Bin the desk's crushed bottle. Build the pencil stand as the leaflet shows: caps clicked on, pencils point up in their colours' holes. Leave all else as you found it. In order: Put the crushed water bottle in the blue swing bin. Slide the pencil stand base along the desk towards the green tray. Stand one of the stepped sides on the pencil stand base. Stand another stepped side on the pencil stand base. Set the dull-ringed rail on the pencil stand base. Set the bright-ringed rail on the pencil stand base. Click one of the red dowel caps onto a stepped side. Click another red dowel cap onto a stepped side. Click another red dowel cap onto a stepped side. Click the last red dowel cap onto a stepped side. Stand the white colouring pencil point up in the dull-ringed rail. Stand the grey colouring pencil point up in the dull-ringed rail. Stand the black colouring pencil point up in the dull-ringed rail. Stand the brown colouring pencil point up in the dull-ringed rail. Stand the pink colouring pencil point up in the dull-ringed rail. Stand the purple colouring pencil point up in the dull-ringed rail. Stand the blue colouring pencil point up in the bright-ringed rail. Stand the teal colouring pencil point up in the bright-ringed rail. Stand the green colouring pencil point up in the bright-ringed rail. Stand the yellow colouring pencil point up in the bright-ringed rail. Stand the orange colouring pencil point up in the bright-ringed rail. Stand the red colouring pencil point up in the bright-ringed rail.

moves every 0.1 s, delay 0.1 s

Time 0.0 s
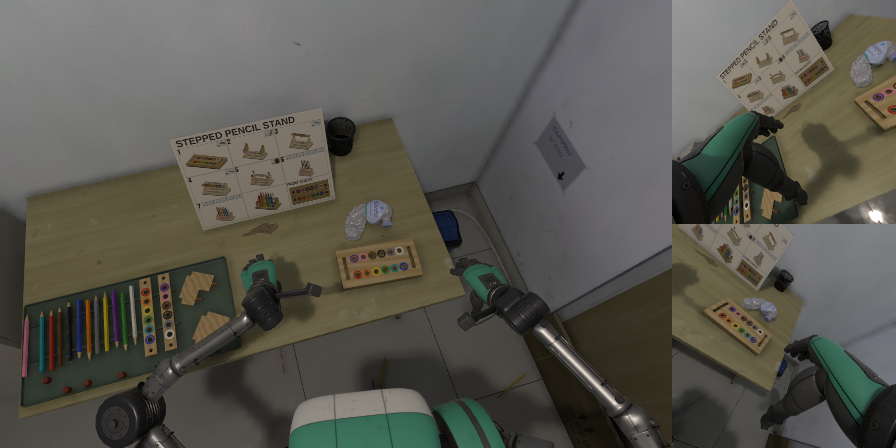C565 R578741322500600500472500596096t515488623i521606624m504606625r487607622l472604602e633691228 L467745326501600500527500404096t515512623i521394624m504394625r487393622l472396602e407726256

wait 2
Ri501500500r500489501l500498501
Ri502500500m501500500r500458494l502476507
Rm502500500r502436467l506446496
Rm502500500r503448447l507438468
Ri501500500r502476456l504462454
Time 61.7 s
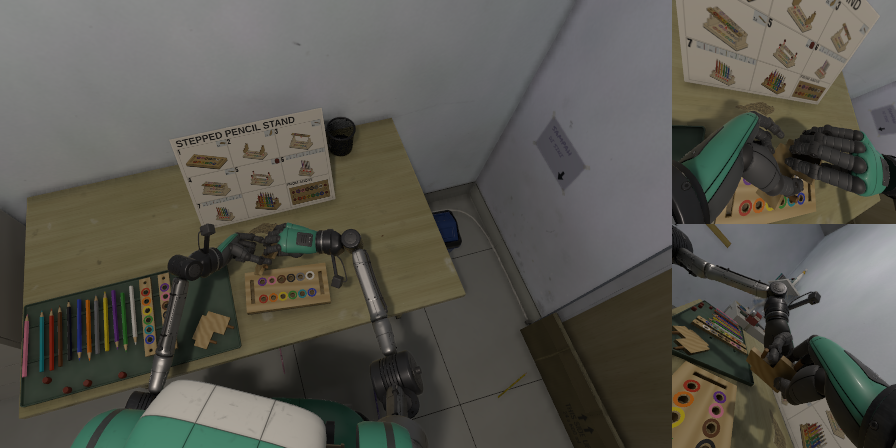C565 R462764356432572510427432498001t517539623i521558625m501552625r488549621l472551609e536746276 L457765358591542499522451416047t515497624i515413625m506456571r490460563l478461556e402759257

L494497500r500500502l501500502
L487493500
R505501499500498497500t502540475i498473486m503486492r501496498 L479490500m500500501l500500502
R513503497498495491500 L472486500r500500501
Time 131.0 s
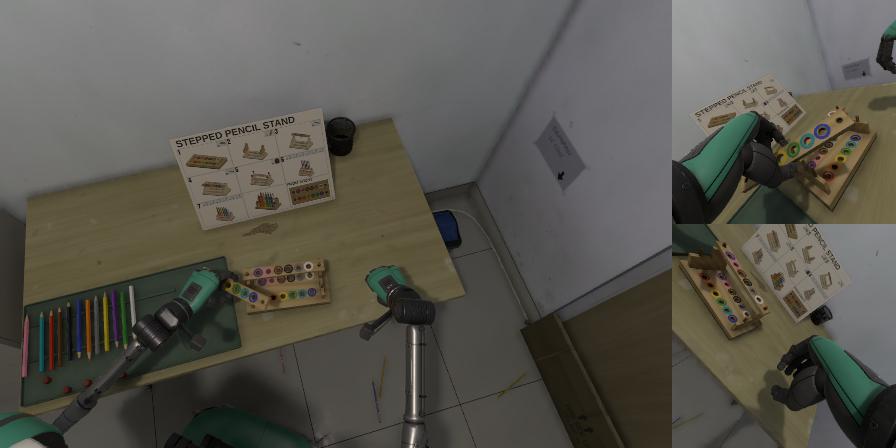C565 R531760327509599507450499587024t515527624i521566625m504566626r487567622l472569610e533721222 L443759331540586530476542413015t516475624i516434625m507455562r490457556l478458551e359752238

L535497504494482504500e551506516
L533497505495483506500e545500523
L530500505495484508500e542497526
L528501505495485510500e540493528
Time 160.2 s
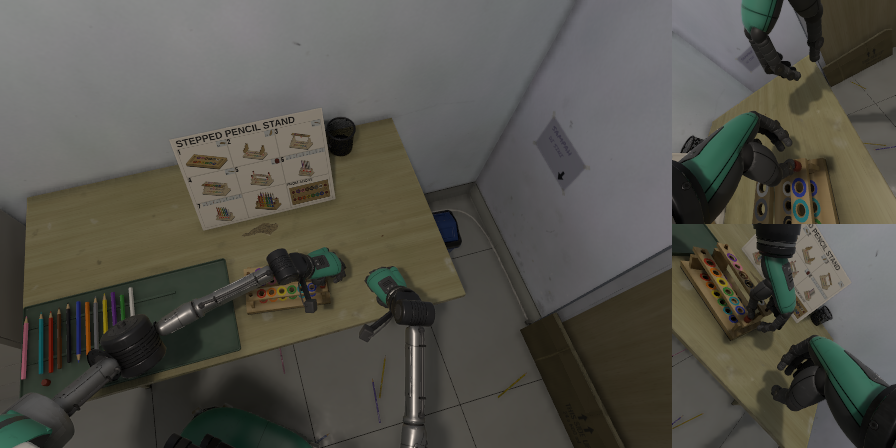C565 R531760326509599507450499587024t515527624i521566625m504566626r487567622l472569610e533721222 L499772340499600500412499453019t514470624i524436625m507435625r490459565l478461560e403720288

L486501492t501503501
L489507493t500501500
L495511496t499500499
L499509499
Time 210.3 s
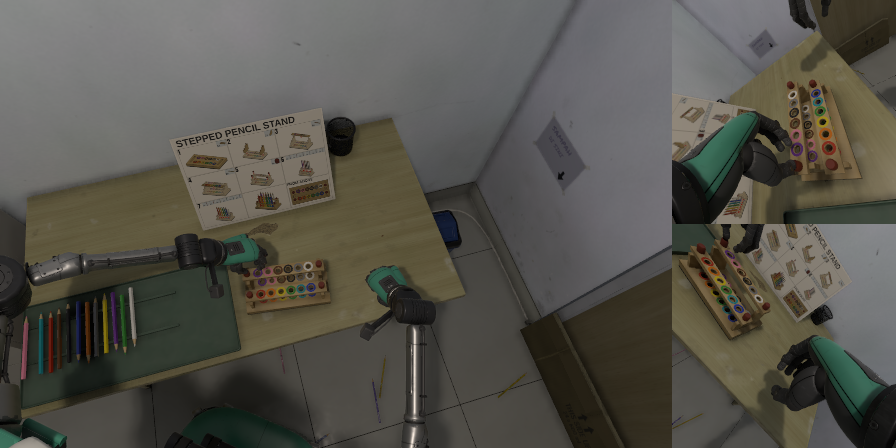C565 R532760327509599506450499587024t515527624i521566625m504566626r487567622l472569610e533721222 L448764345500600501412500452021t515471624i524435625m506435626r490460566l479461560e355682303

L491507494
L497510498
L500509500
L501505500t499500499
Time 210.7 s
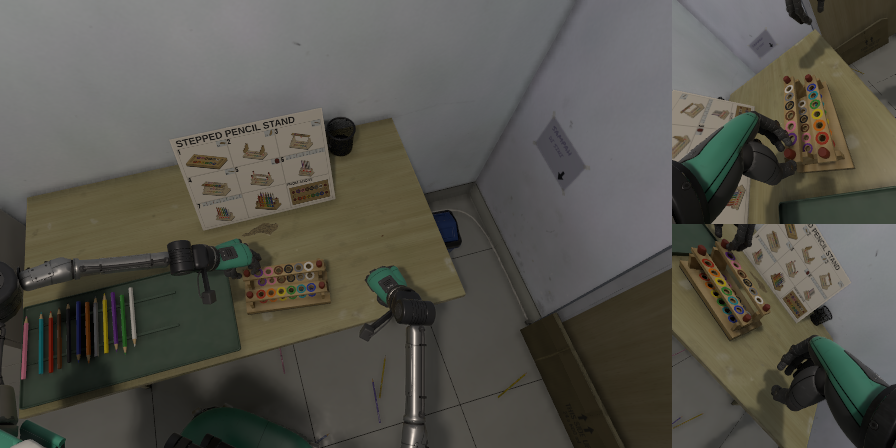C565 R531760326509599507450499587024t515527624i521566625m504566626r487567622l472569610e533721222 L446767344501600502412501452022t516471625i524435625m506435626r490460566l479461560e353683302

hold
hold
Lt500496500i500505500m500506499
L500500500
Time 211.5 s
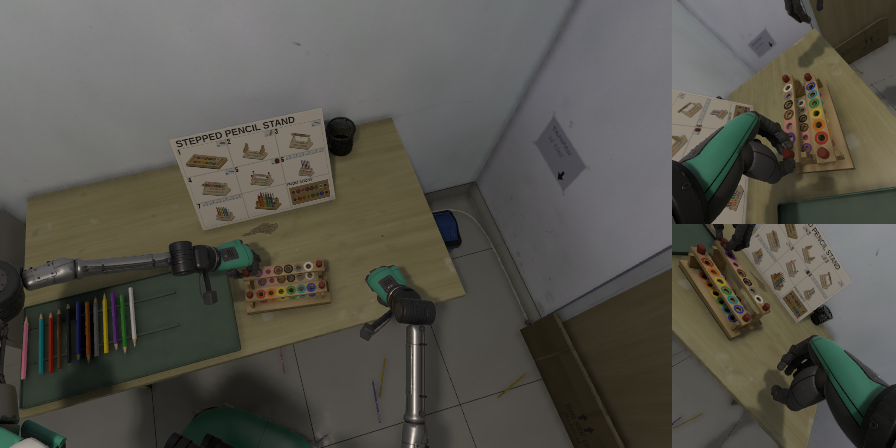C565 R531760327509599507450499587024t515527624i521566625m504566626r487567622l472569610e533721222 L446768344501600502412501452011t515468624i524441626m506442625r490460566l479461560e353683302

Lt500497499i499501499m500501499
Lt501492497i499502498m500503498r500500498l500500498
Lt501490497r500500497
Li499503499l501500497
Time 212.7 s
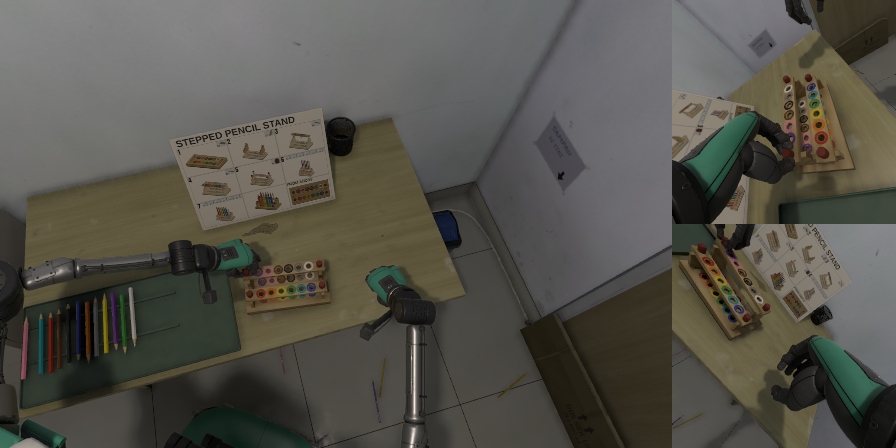C565 R531760327509599507450499587024t515527624i521566625m504566626r487567622l472569610e533721222 L446767344501600502412501452009t515466624i523442625m506442625r491459558l479460554e353683302

L500502500r499499499l500499498
L500505500t500495499i500503499m500503499e503499501
Lt500498500i500501500m500501500r500499500l501500500
L499500500t500501500i500499500m500499500r501501501l500501501
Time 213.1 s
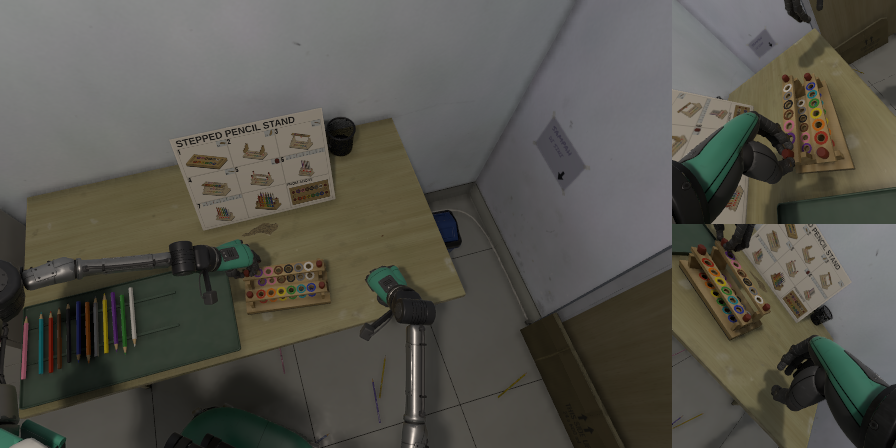C565 R531760327509599507450499587024t515527624i521566625m504566626r487567622l472569610e533721222 L446768344501600502412501452010t515467624i524442625m507442625r490458557l478459552e354683302

L499498499i500498500m500498500
L499495499t500499500i499500500m500501500
L499483500499502501500i500501500m500501500
L497473499498505502500
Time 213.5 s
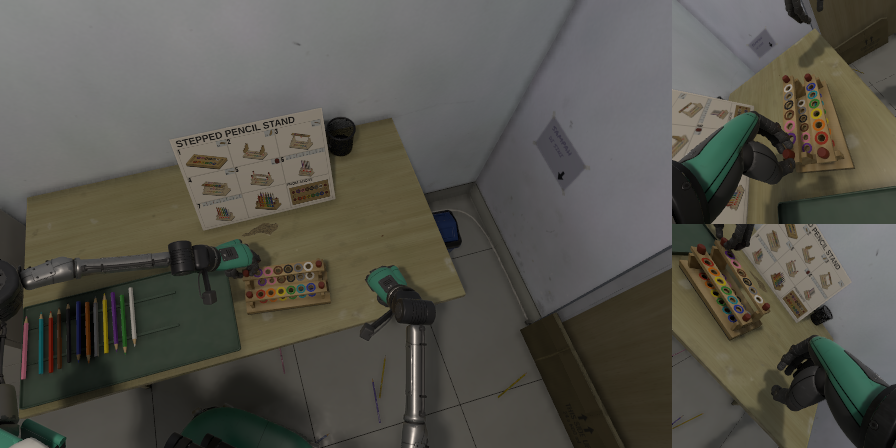C565 R531760327509599507450499587024t515527624i521566625m504566626r487567622l472569610e533721222 L446767344500600501412501452013t515468624i523440625m507440625r491459558l478460553e353682302

L490480497494513506500i500499500m500500499l500500501
L483496494491521509500m500499500r499500503l500500503
L481504493489525510500r499500504
L481506493488527510500r499501504l500500503
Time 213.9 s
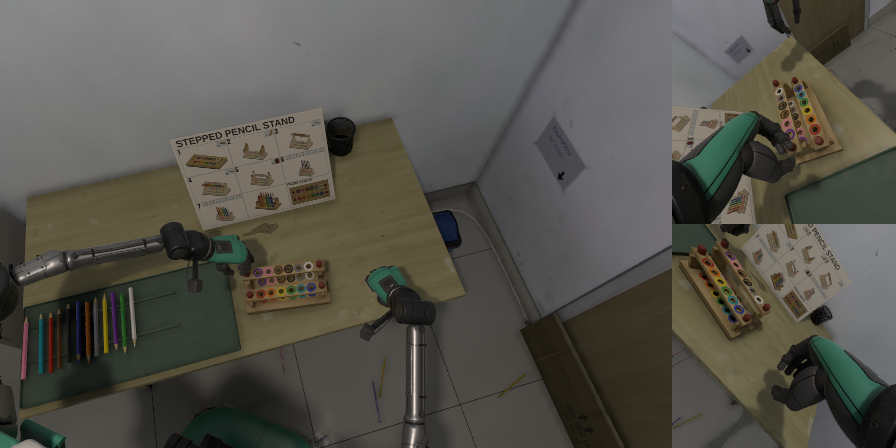C565 R531760327509599507450499587024t515527624i521566625m504566626r487567622l472569610e533721222 L439761342488599492404486477011t515466624i523440625m507441625r490460561l478460555e353682302

L481506493488527509500m500499500r500501503
L481507492488527509500r500500502l500500502
L480507491488527508500r500500502
L479507491488527506500r500500502
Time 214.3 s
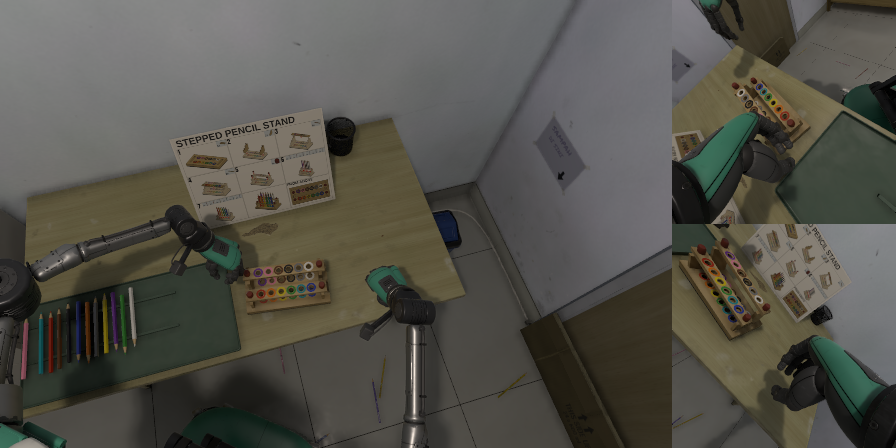C565 R531760327509599507450499587024t515527624i521566625m504566626r487567622l472569610e533721222 L430764338470594483405474519012t515466624i523440625m507440625r490460564l478460558e360687304

L478507491488528504500r500500502l501500501e521508503
L478507491487528503500l501501502e524508503
L477507491487527502500l501501501
L477508491487527500500
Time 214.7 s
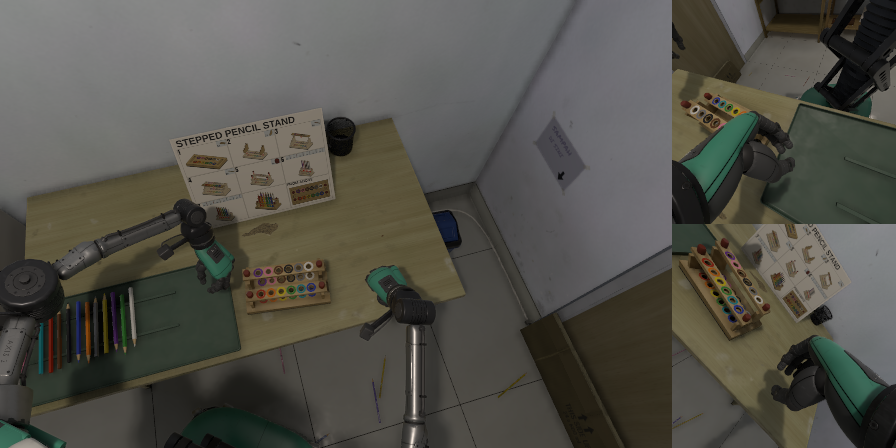C565 R531760327509599507450499587024t515527624i521566625m504566626r487567622l472569610e533721222 L421767334459589481422477559012t515466624i523440625m507440625r490460566l479460559e369691305

L477507491486527499500l500501500
L476507490486527498500
L476507490486527498500
L476507491486526498500
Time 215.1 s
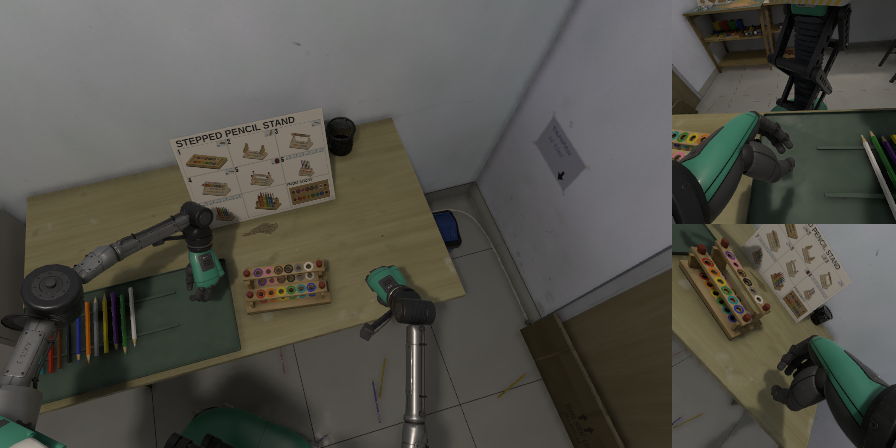C565 R531760327509599507450499587024t515527624i521566625m504566626r487567622l472569610e533721222 L412769331455587480447491584012t515466624i523440625m507440625r490460566l479461559e374695304

L477507490486526498500e514508498
L477507490486527497500
L477507490486527497500
L476507490487527497500
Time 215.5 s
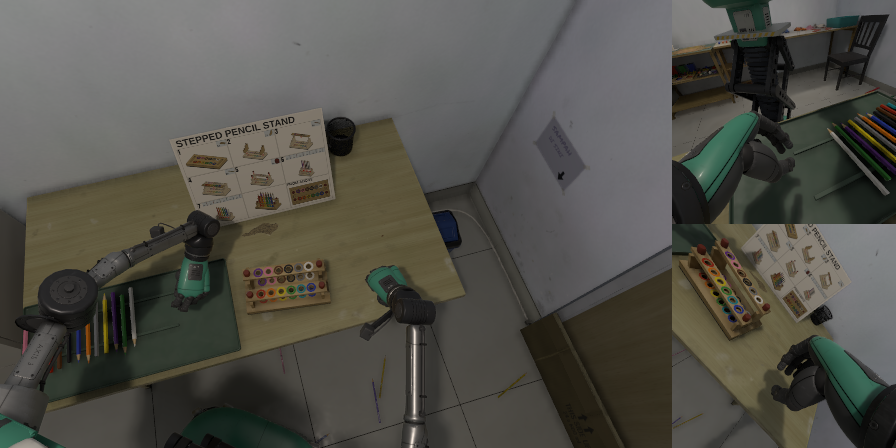C565 R531760327509599507450499587024t515527624i521566625m504566626r487567622l472569610e533721222 L400773326450585482488514598012t515466624i523440625m507440625r490460566l479461559e379700303

L476507490488527496500
L476507489489528495500e487496501
L476506489490528494500e483492502
L476505489490527493500e479490501
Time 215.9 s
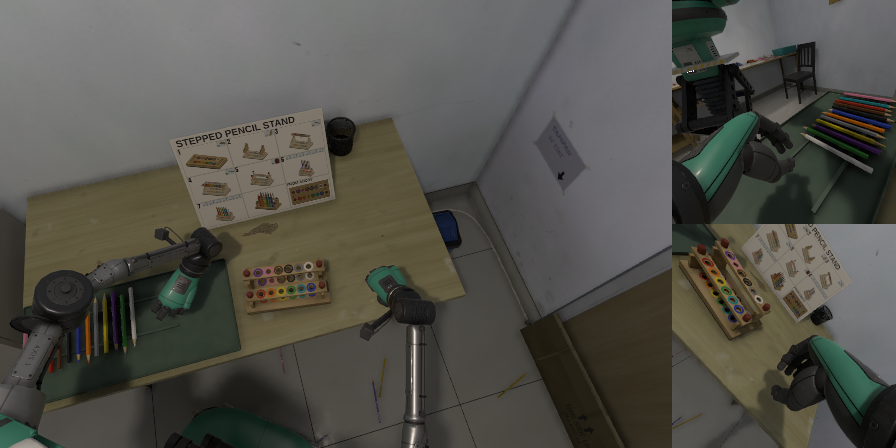C565 R531760327509599507450499587024t515527624i521566625m504566626r487567622l472569610e533721222 L392776323449585488524527593012t515466624i523440625m507440625r490460566l479461559e375700303

L476506489491527492500e476490500
L476506489492527491500e473488499
L476506489493527490500
L476505489494527489500
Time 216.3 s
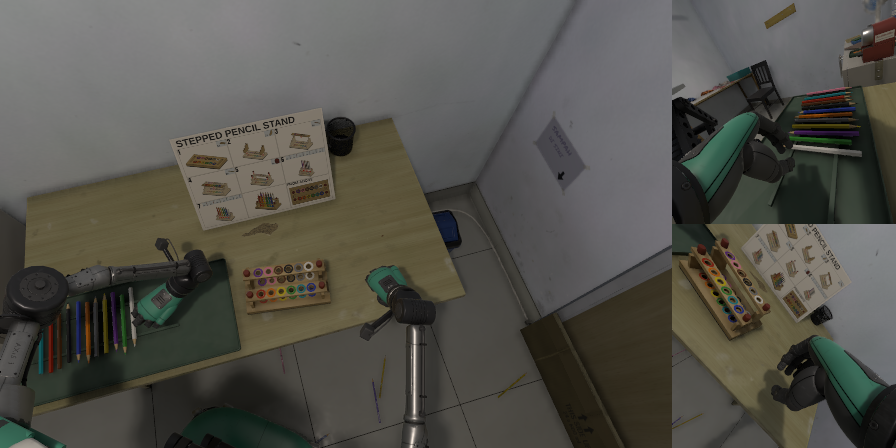C565 R531760327509599507450499587024t515527624i521566625m504566626r487567622l472569610e533721222 L380779319458591497565532568012t515466624i523440625m507440625r490460566l479461559e362694303

L477505490495527488500
L478505490495525488500
L482504491496520490500
L487503494497515492500
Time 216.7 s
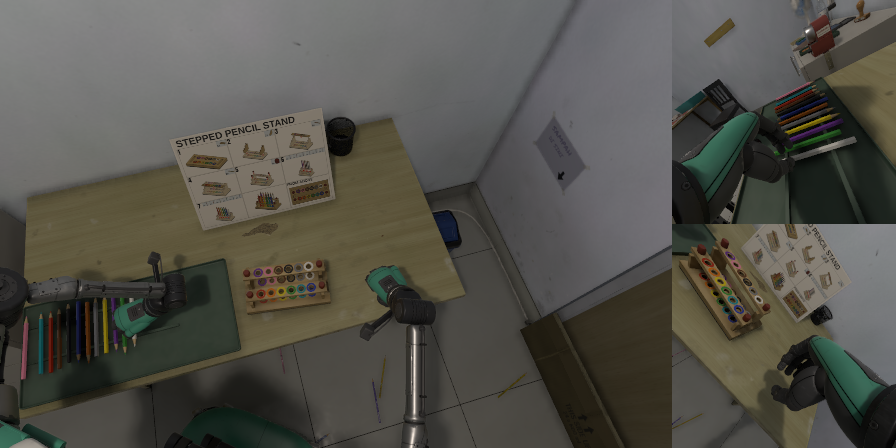C565 R531760327509599507450499587024t515527624i521566625m504566626r487567622l472569610e533721222 L372781315472596503588524541012t515466624i523440625m507440625r490460566l479461559e351690301

L492502497498509495500
L496501498499505498500
L498500499500502499500
hold
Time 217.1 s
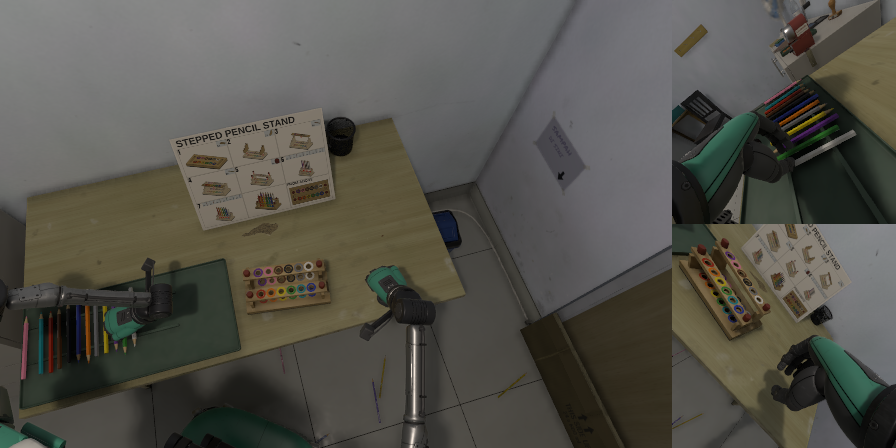C565 R531760327509599507450499587024t515527624i521566625m504566626r487567622l472569610e533721222 L369782314479598504594519529012t515466624i523440625m507440625r490460566l479461559e344688298

L499500500500500500500
hold
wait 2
L500511498500501500500e507503503
L501521497
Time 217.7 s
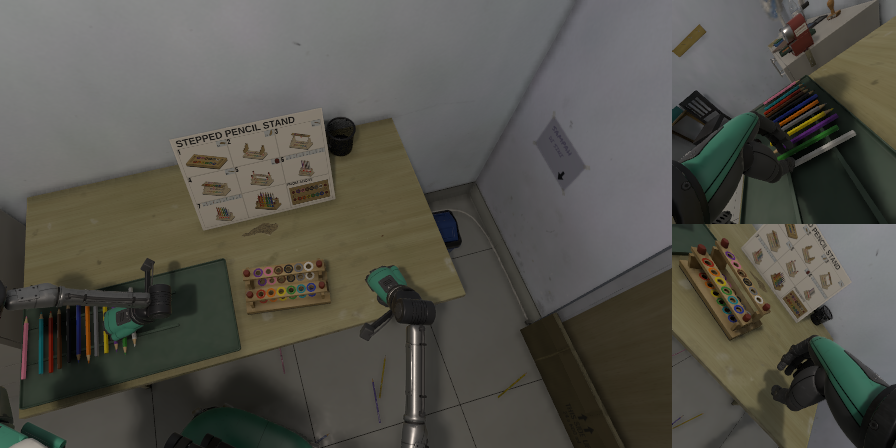C565 R531760327509599507450499587024t515527624i521566625m504566626r487567622l472569610e533721222 L369782314479598504594519528012t515466624i523440625m507440625r490460566l479461559e344688298

L501519498499501500500
L500511500
L499505500
L499503499
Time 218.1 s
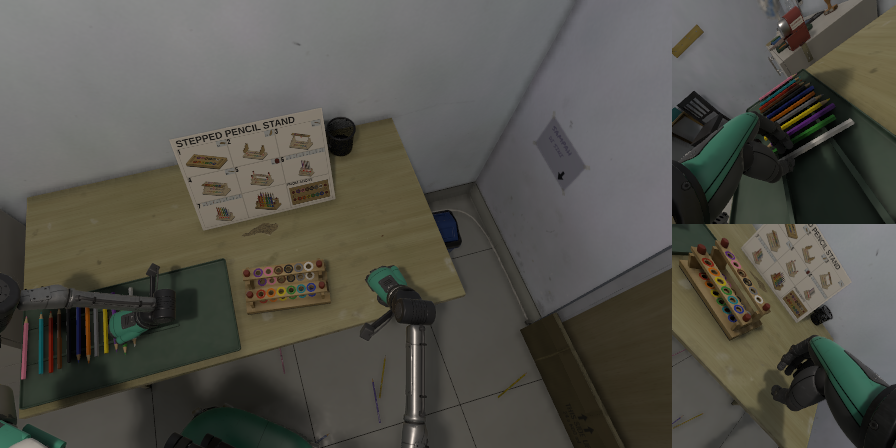C565 R531760327509599507450499587024t515527624i521566625m504566626r487567622l472569610e533721222 L369789314479598503594520527012t515466624i523440625m507440625r490460566l479461559e347691299

L499503499
L499503500
hold
hold
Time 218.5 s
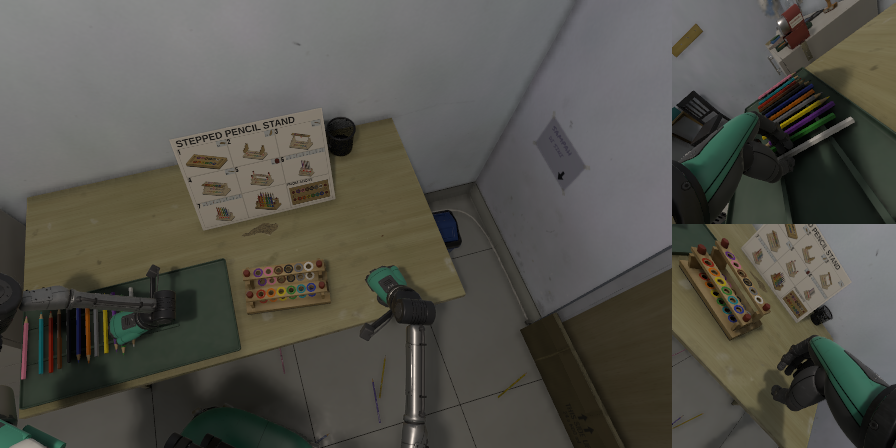C565 R531760327509599507450499587024t515527624i521566625m504566626r487567622l472569610e533721222 L369791314479598503594519527012t515466624i523440625m507440625r490460566l479461559e347692299

Lt500497500i500503500m500502500
Lt500495500i500505500m500505500
Li500505500
Lt500499500i500501500m500501500
Lt501494498i500502499m499501499r500499499l500499499
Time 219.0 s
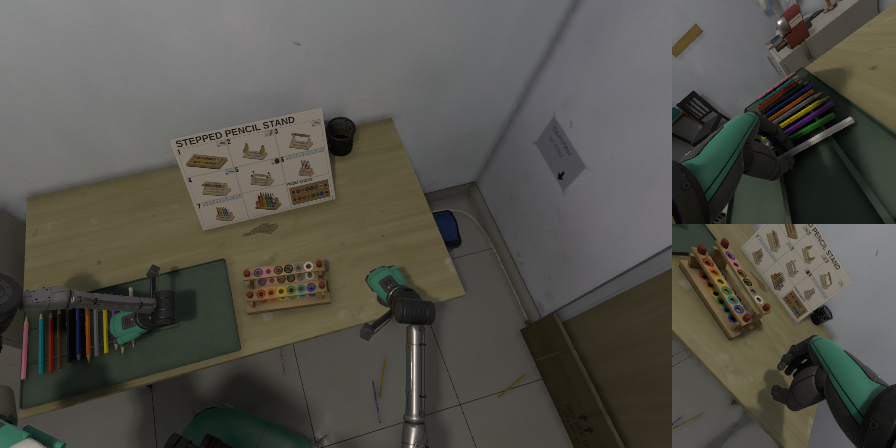C565 R531760327509599507450499587024t515527624i521566625m504566626r487567622l472569610e533721222 L369791314479598503594519527007t515465625i524443626m507442626r490460566l479461559e347692299

L500501500m499502498r500500497l501499498
Lt501492498i499504499m500504499l501500497
Lr500500497l501500497
Li499505499m500504499r500500497
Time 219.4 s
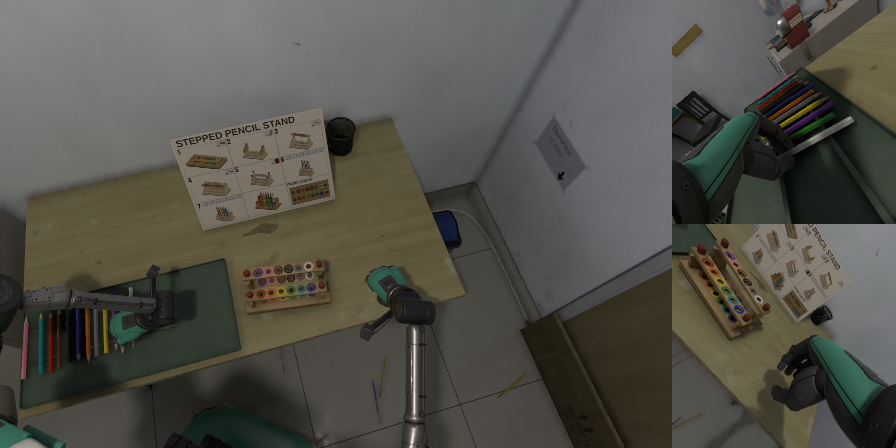C565 R531760327509599507450499587024t515527624i521566625m504566626r487567622l472569610e533721222 L369791314479598503594519527007t515463624i524442626m506442626r490460563l479461557e347692299

Lt500494498l500499498
hold
L500498500t500492498i499505498m500505498r500499498l500499498
L501484500501500500500t501491498i499506498
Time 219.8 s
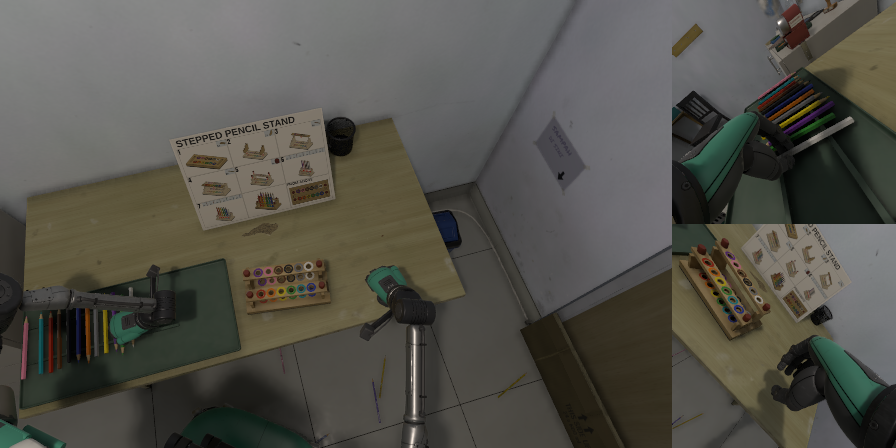C565 R531760327509599507450499587024t515527624i521566625m504566626r487567622l472569610e533721222 L369791314479598503594519527006t515464625i524443626m506442626r490460560l479460554e347692299

L504468501502498498500t501490497r500499498l500499498
L515460504507493492500r500499498l500499498
L528460508513488486500r500499498
L536464510516485482500
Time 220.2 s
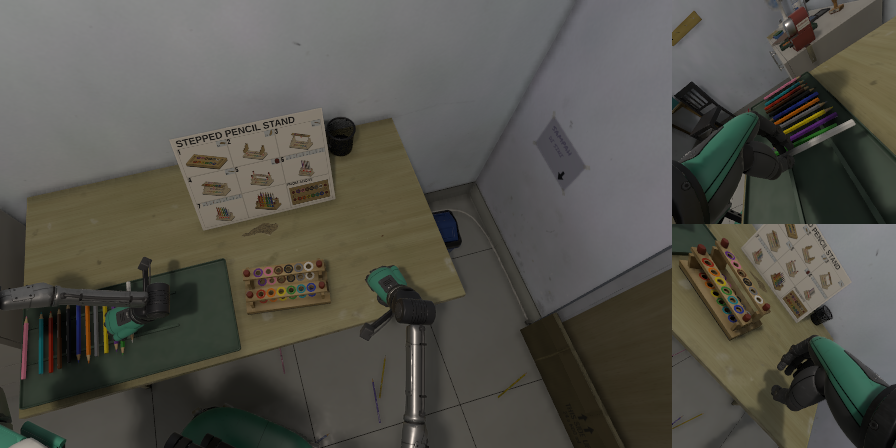C565 R531760327509599507450499587024t515527624i521566625m504566626r487567622l472569610e533721222 L375776315489599512593506537006t515463625i524443626m507442626r490459558l478459552e340685296

L538469511517484481500i499505498r499499498l500500499e489486494
L539473511516484480500
L540475511515484478500
L541476512513484476500
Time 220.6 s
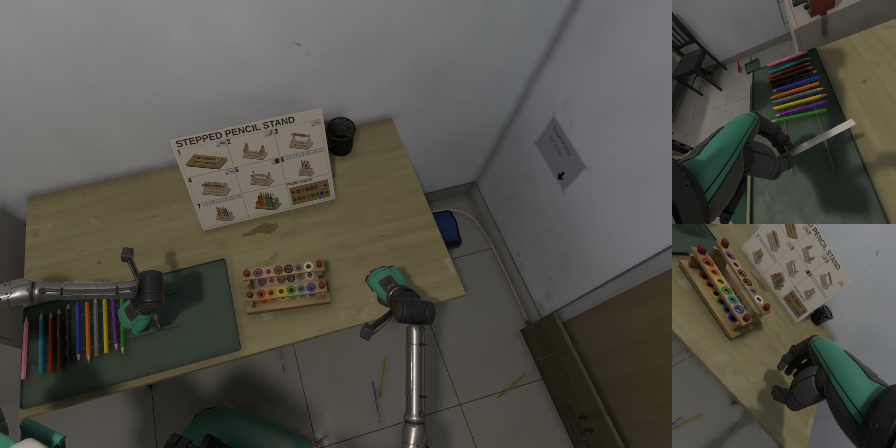C565 R531760327509599507450499587024t515527624i521566625m504566626r487567622l472569610e533721222 L393764321512593535578469554006t515463625i524444626m507442626r490458556l478458551e336680294

L541478512511485475500
L542480513508486473500
L542482512506487472500
L541484513505487472500
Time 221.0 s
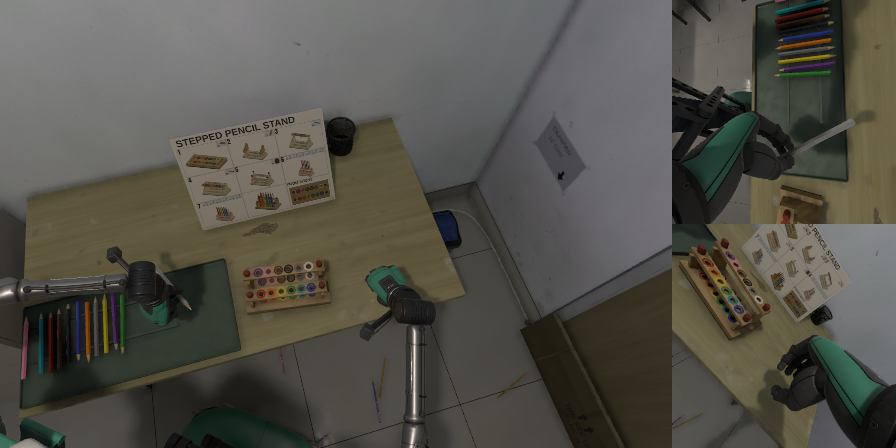C565 R531760327509599507450499587024t515527624i521566625m504566626r487567622l472569610e533721222 L409755326533580549552441562006t515463625i524443626m507442626r490458556l478458551e333680292

L541485513504488471500
L542486513504488470500e496502497
L542486512504488471500
L543486512504489471500
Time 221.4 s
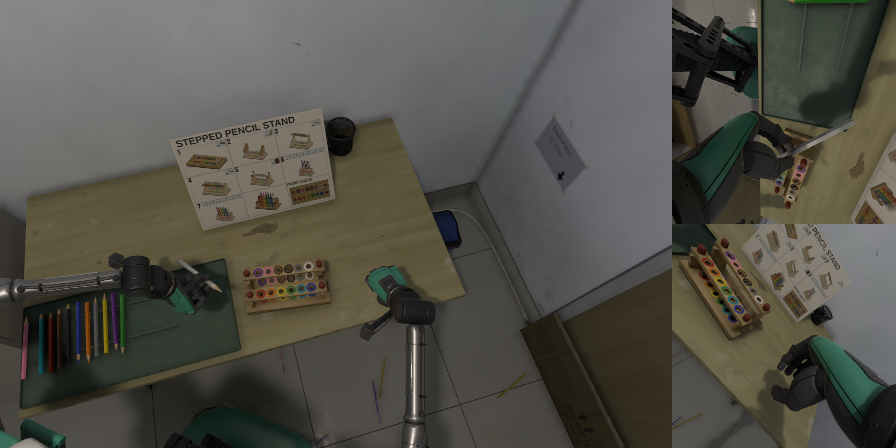C565 R531760327509599507450499587024t515527624i521566625m504566626r487567622l472569610e533721222 L430747332554556563506423563006t515463625i524443626m507442626r490458556l478458551e332681291

L543487513504489471500
L542488513503488471500
L543489513502487471500
L543491512500487471500
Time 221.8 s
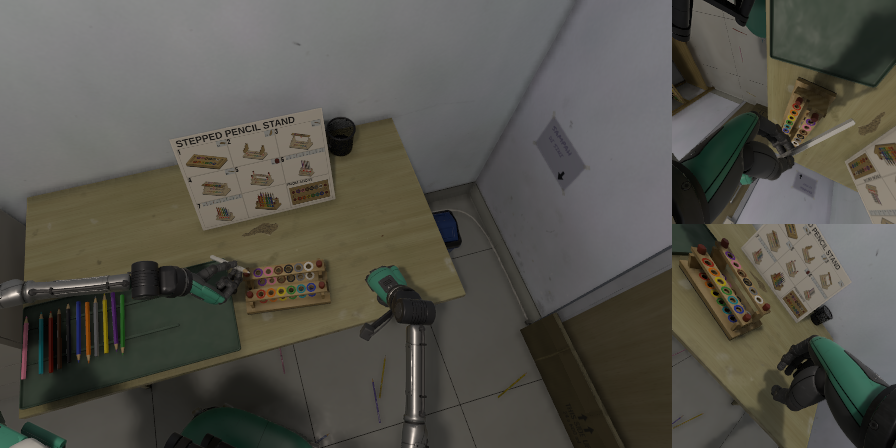C565 R531760327509599507450499587024t515527624i521566625m504566626r487567622l472569610e533721222 L446741337559533574469425559006t515463625i524443626m507442626r490458556l478458551e334684292

L543492511498487472500
L542493510496486473500
L542495510495486473500
L540496510493485473500
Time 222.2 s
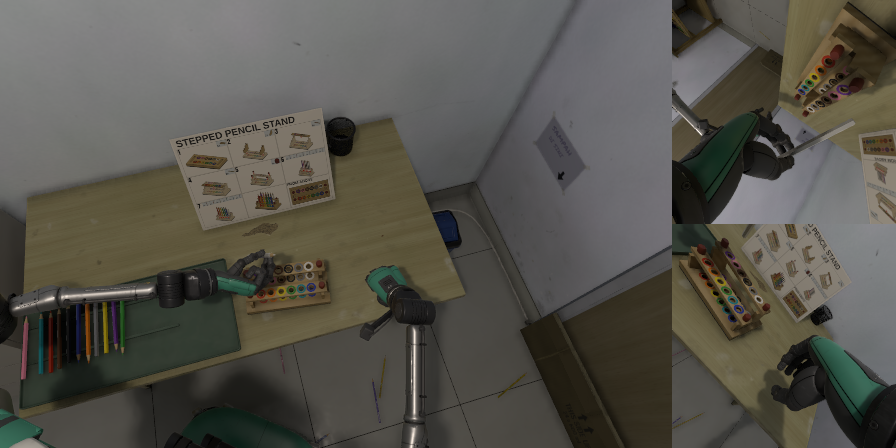C565 R531760327509599507450499587024t515527624i521566625m504566626r487567622l472569610e533721222 L466736343551513585428453551006t515463625i524443626m507442626r490458556l478458551e344703295

L539497510491485473500
L538498511491485474500
L536500511491486475500
L526508508493489481500t502491497m499505497r500499500
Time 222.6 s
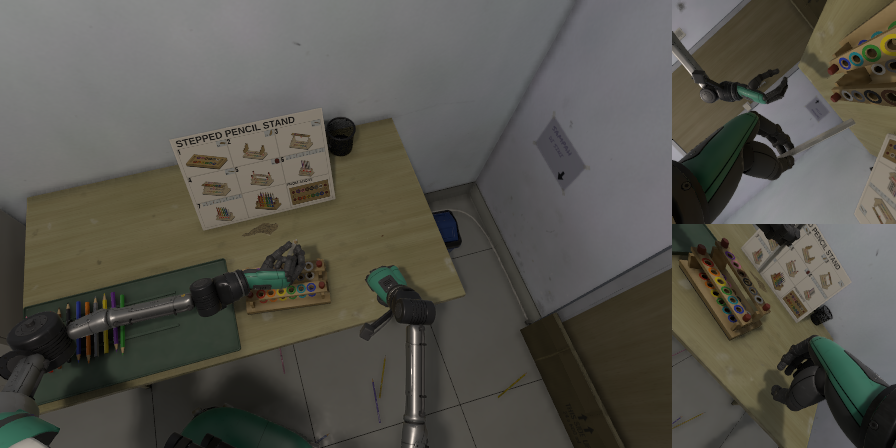C565 R531760327509599507450499587024t515527624i521566625m504566626r487567622l472569610e533721222 L482734347537510592408491538006t515463625i524443626m507442626r490458556l478458551e362729286

L516515505496492489500
L507516502498496495500
L502513500
L500508499
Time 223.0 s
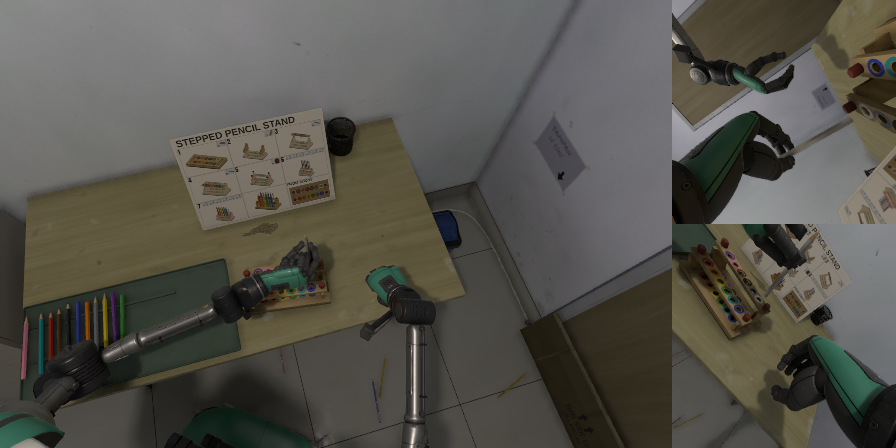C565 R531760327509599507450499587024t515527624i521566625m504566626r487567622l472569610e533721222 L486740349531511594405502531006t516464625i524444626m506443625r490457556l478458551e370739277

L500504499
hold
hold
L499503498
L498506496501500501500
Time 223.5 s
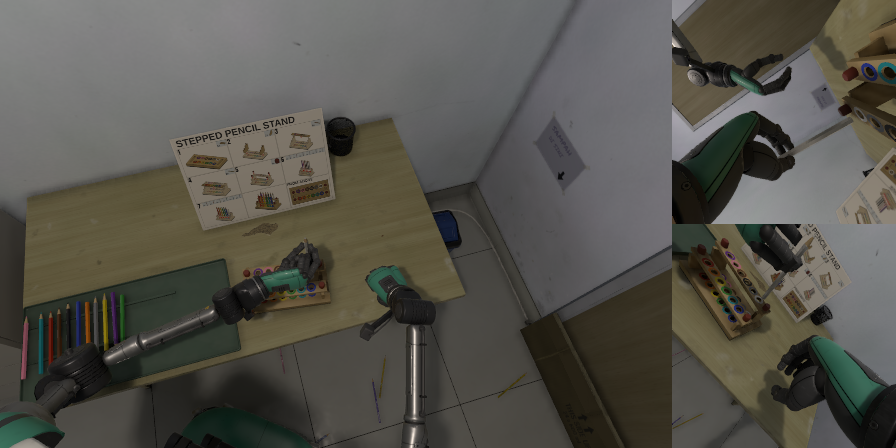C565 R531760327509599507450499587024t515527624i521566625m504566626r487567622l472569610e533721222 L486741349531511594405502531006t516464625i524444626m506443625r490457556l478458551e370739276

L499507496
L499508497
L499508499
L500506500
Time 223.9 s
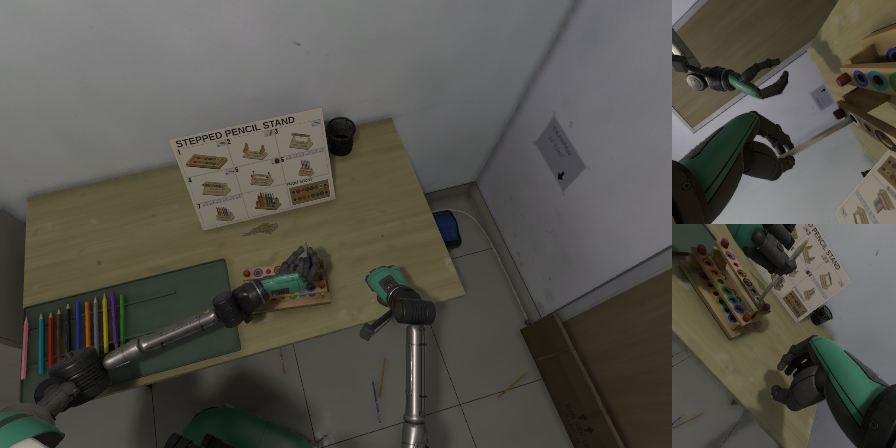C565 R531760327509599507450499587024t515527624i521566625m504566626r487567622l472569610e533721222 L485744347531510594405501531006t516464625i524444626m506443625r490457556l478458551e370741275

L500504500
hold
Lt500490497m500503499
hold
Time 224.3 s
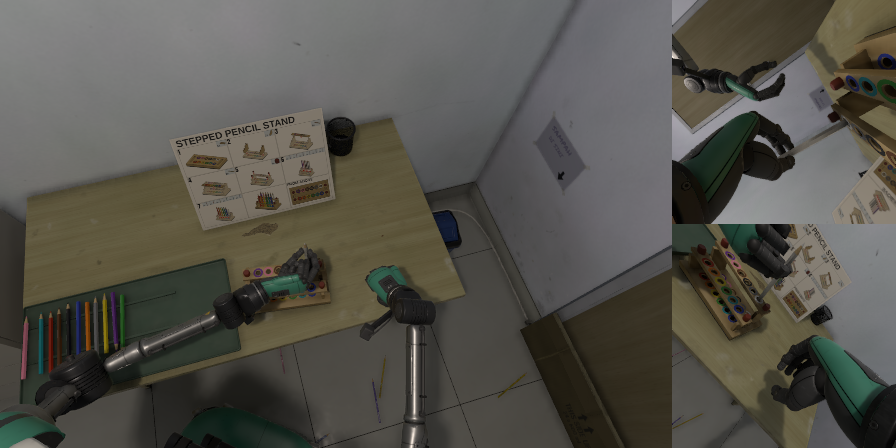C565 R531760327509599507450499587024t515527624i521566625m504566626r487567622l472569610e533721222 L485746347531510594405501531006t516464625i524444626m506443625r490457556l478458551e371741273

hold
L500509500
L500519500
L500529500
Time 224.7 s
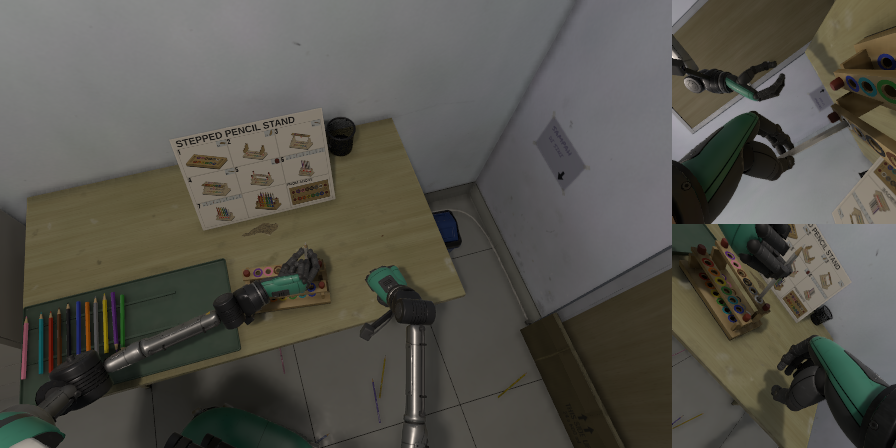C565 R531760327509599507450499587024t515527624i521566625m504566626r487567622l472569610e533721222 L485748347531510594405501531006t515464624i524443626m506443625r490457556l478458551e372743272

L500533500499500500500
L500531500
L500524500
L499515500
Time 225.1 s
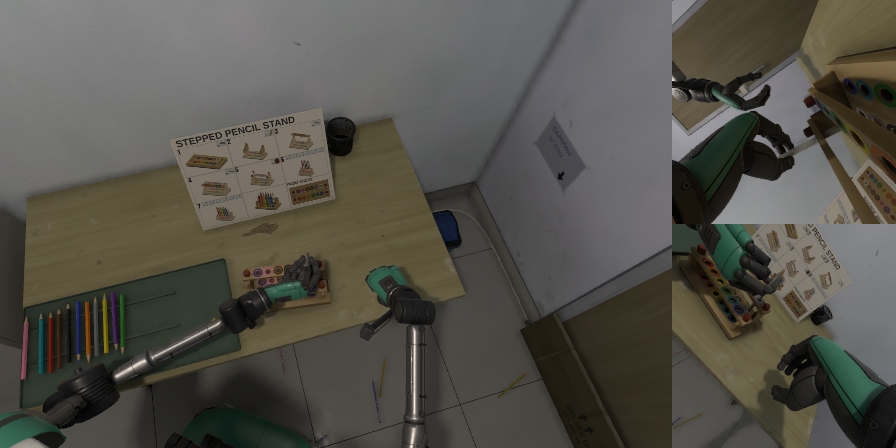C565 R531760327509599507450499587024t515527624i521566625m504566626r487567622l472569610e533721222 L485761348531511594405502531006t515464624i524444626m506442625r490457556l478458551e376746266

L499510500
hold
L501502500m500502499
Lt500504502i501500501m500500501r500503510l501503509
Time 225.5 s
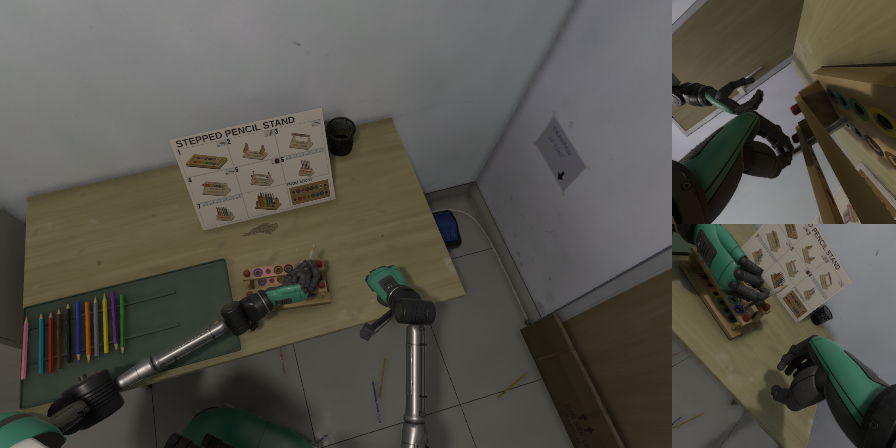C565 R531760327509599507450499587024t515527624i521566625m504566626r487567622l472569610e533721222 L485765348531511594405502531000t515456622i523447624m506446624r490457556l478458551e377747264

Lt500501502i501502501m500502501
Li500503501
Li500502500
L499499500t500498499l500499500
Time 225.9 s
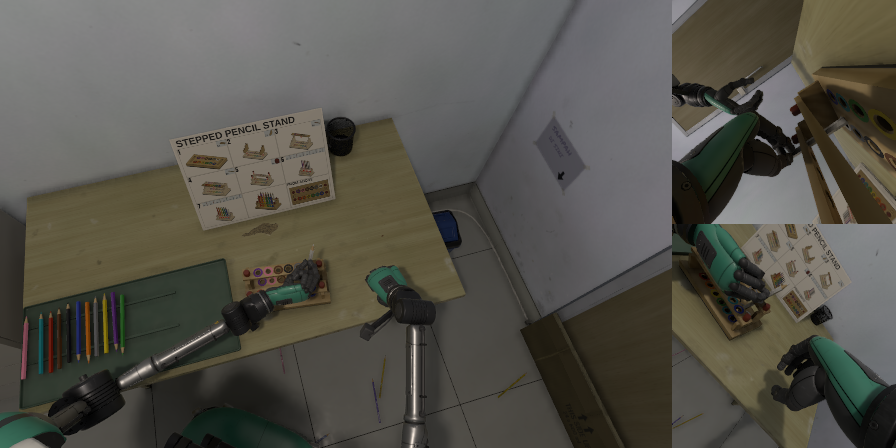C565 R531760327509599507450499587024t515527624i521566625m504566626r487567622l472569610e533721222 L485765348531511594405501531000t515459625i524448626m506447625r490460566l479462560e377747264

L499496499t500502499i500498499m500497500
L500493497499500501500t500508500i500491501m500492501
L501491499495500504500t500512500i501487500m500489500
L502491501492500506500t500511500i500489500m500491500
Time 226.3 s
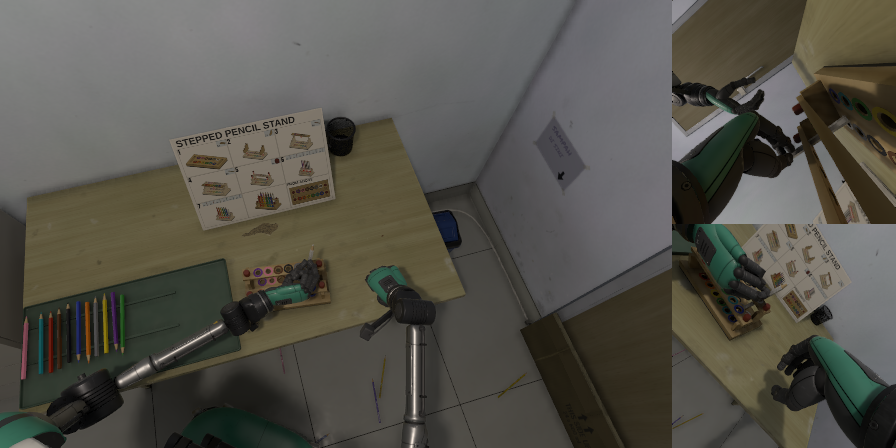C565 R531760327509599507450499587024t515527624i521566625m504566626r487567622l472569610e533721222 L485763347531513594405501531005t515462624i524443626m506442625r490460566l479461559e374745268

L502492503489500508500
L503492503488500508500t500503500
L502491503489500508500
L502493503489500508500
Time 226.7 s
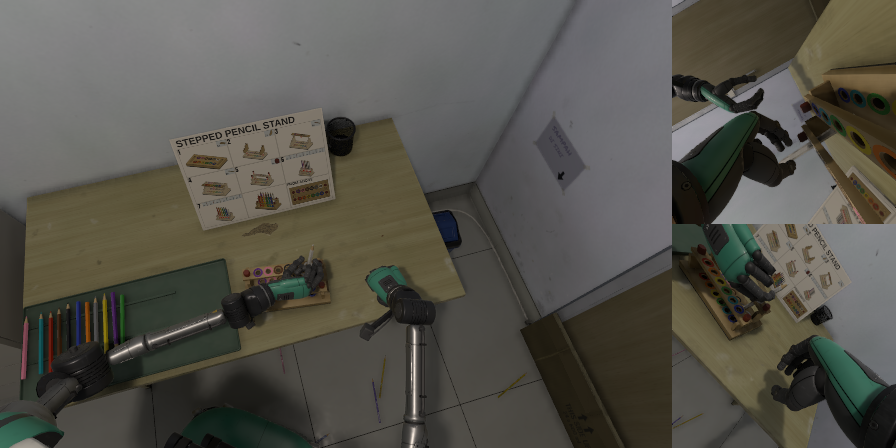C565 R531760327509599507450499587024t515527624i521566625m504566626r487567622l472569610e533721222 L486760348529530591405495531021t515471624i524435625m506435625r490460566l479461559e372734282

L503496505492500506500
L503500507496501503500
L503503508
L502503509
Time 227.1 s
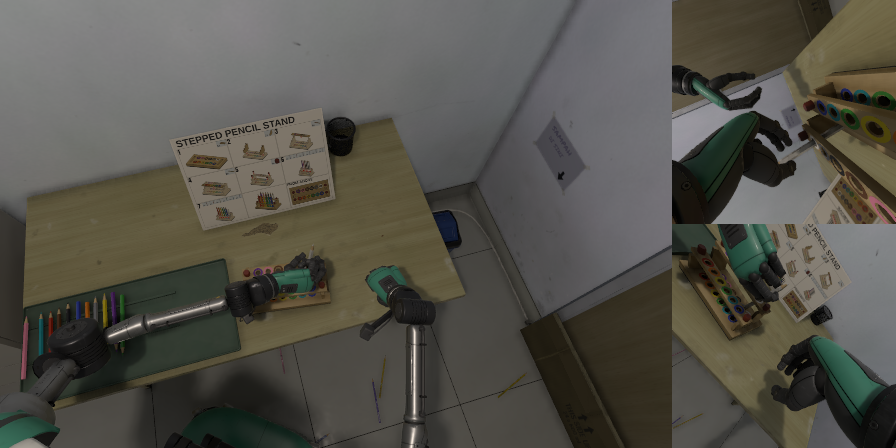C565 R531760327509599507450499587024t515527624i521566625m504566626r487567622l472569610e533721222 L487760350527540588406491533021t515471624i524435625m506435625r490460566l479461559e373728288

L502502506
hold
hold
hold
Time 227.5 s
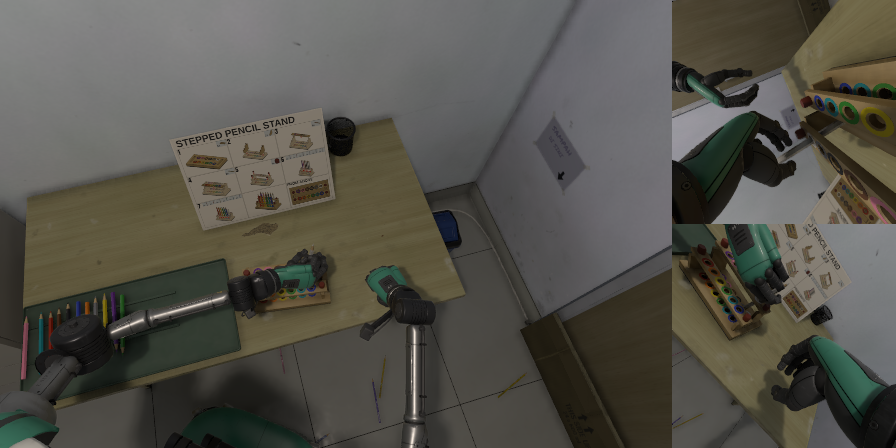C565 R531760327509599507450499587024t515527624i521566625m504566626r487567622l472569610e533721222 L488760352527540588406491533021t515471624i524435625m506435625r490460566l479461559e374728289

hold
L499499500498499499500t500497500i500503500m500503500
L499499501496498498500t500495500i500505500m500505500
Li500505500
Lt500496500i500506500m500505500
L500498499501500499500t500496500i500506500m500505500
